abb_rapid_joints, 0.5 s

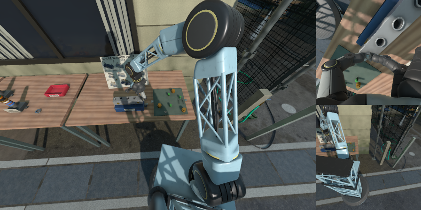R joints -25 36 29 102 -22 49 11, 512 487 956, -1 0 -100, 60 80 0, 20, tips 0 -23 158, 30 125 157, 0 20 160, -30 125 156. Torso joints 485. Base. Camera 10 220 1626, 56 13 -82, 23 -97 0
MoveAbsJ [-25.2,35.7,29.4,101.6,-21.9,48.8,11.3], vmax, fine, tool0;
g_MoveTo 19.5;
Set_thumb [0.0,-22.7,158.2];
Set_index [30.3,124.7,156.8];
Set_middle [0.0,20.1,160.2];
Set_ring [-30.3,125.2,156.3];
Set_torso [485.1];
Set_base [0.0,0.0,0.0];

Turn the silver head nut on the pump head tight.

MoveAbsJ [-19.4,37.9,37.8,101.8,-28.5,50.4,-20.4], vmax, fine, tool0;
g_MoveTo 6.2;
Set_thumb [0.0,-18.2,158.3];
Set_index [30.3,124.8,156.7];
Set_middle [0.0,11.7,160.2];
Set_ring [-30.3,124.3,156.4];
